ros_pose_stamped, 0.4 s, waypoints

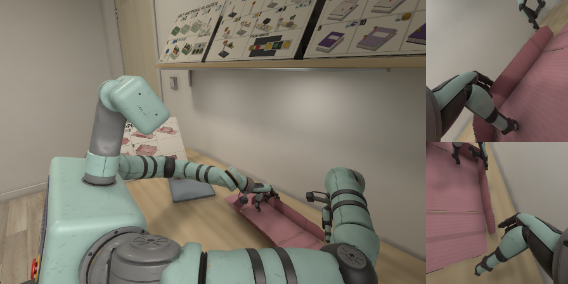R 669 -211 821, -23 -16 -96, 78 56 -28, 60, tips 13 -11 103, 13 88 104, 5 36 63. L 678 25 789, 36 -12 -92, -88 30 -38, 53, tips 14 8 102, 13 -79 106, 5 -36 63. Base. Camera 74 -505 1314, 51 79 -32, 84 -55 -2
right_pose: {position: {x: 0.6694, y: -0.2113, z: 0.8208}, orientation: {x: -0.452, y: -0.881, z: 0.123, w: 0.068}}
right_gripper: {position: 0.0603}
right_thumb: {thumb_x: 0.0127, thumb_y: -0.0106, thumb_z: 0.1032}
right_index: {index_x: 0.0129, index_y: 0.0882, index_z: 0.1041}
right_middle: {middle_x: 0.0054, middle_y: 0.0363, middle_z: 0.0628}
left_pose: {position: {x: 0.6777, y: 0.0255, z: 0.7894}, orientation: {x: -0.572, y: 0.797, z: -0.157, w: 0.113}}
left_gripper: {position: 0.0533}
left_thumb: {thumb_x: 0.0137, thumb_y: 0.0084, thumb_z: 0.1017}
left_index: {index_x: 0.0133, index_y: -0.0786, index_z: 0.1059}
left_middle: {middle_x: 0.0049, middle_y: -0.0364, middle_z: 0.0627}
base: {forward: 0.0000, left: 0.0000, turn_left: 0.000}

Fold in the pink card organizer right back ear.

right_pose: {position: {x: 0.6177, y: -0.1907, z: 0.8097}, orientation: {x: -0.424, y: -0.898, z: 0.104, w: 0.050}}
right_gripper: {position: 0.0604}
right_thumb: {thumb_x: 0.0127, thumb_y: -0.0099, thumb_z: 0.1036}
right_index: {index_x: 0.0129, index_y: 0.0887, index_z: 0.1043}
right_middle: {middle_x: 0.0055, middle_y: 0.0362, middle_z: 0.0627}
left_pose: {position: {x: 0.6809, y: 0.0246, z: 0.7774}, orientation: {x: -0.572, y: 0.794, z: -0.166, w: 0.121}}
left_gripper: {position: 0.0515}
left_thumb: {thumb_x: 0.0179, thumb_y: 0.0064, thumb_z: 0.1026}
left_index: {index_x: 0.0133, index_y: -0.0801, index_z: 0.1060}
left_middle: {middle_x: 0.0049, middle_y: -0.0364, middle_z: 0.0631}
base: {forward: 0.0001, left: 0.0000, turn_left: 0.000}
